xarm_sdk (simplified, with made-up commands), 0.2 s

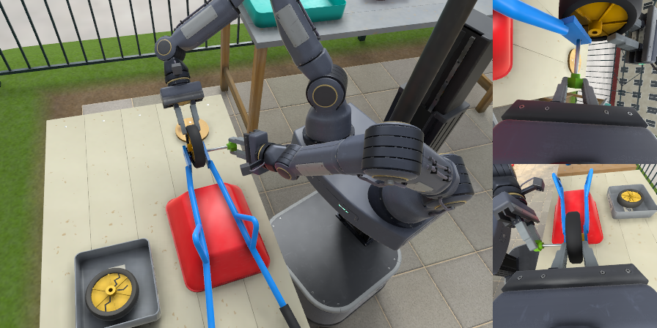R 450 -318 893, 21 79 -58, 97 -26 -1, 27. L 354 -243 836, 16 -87 -46, -15 -48 86, 26. Base. Camera 787 340 1652, -40 -48 -78, -81 58 6
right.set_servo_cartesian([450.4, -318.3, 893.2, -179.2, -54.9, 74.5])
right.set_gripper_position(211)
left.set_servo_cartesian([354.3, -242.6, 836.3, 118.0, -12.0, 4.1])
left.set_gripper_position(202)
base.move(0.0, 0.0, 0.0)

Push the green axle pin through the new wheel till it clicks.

right.set_servo_cartesian([450.4, -318.2, 888.2, -179.2, -54.9, 74.5])
right.set_gripper_position(2)
left.set_servo_cartesian([354.2, -242.6, 836.4, 118.0, -12.0, 4.1])
left.set_gripper_position(0)
base.move(0.0, -0.1, 0.0)
